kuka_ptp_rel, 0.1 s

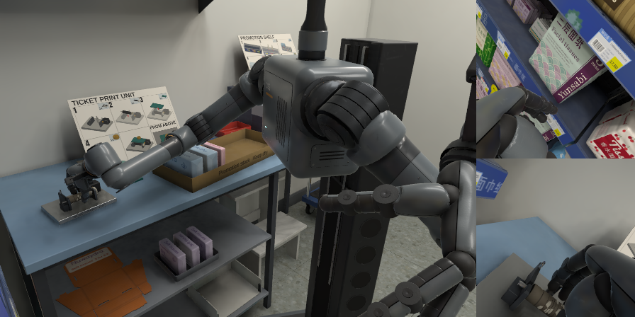R joints 42 29 -53 79 -2 -96 99, 670 -211 52, 16 -23 -96, 60 -75 28, 34, tips 17 22 123, 26 73 125, 6 71 124, -13 40 66. L joints -40 23 92 129 -94 86 -102, 225 536 349, 87 -28 -40, -11 -91 41, 96, tips 17 13 122, 29 -106 123, 6 -107 125, -18 -107 121. Torso joints 658. Camera 366 745 542, -18 -90 -39, -98 19 0

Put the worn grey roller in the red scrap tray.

R: PTP_REL {A1 -0.05, A2 0.05, A3 0.02, A4 0.18, A5 -0.04, A6 -0.10, A7 0.01}
R: GRIP(34.7)
L: PTP_REL {A1 -0.01, A2 -0.07, A3 0.08, A4 -0.04, A5 0.08, A6 0.02, A7 -0.10}
